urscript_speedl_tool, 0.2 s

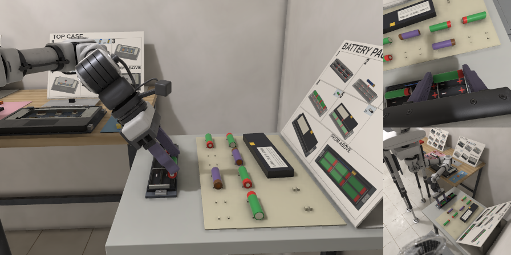R -45 283 566, 57 82 1, 2 0 -100, 64. Camera 340, -1 35 93, 100 2 0

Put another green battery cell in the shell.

speedl(in_tool([-0.055, 0.002, -0.004, 0.00, 0.00, 0.00]), a=5)
rq_move(118)
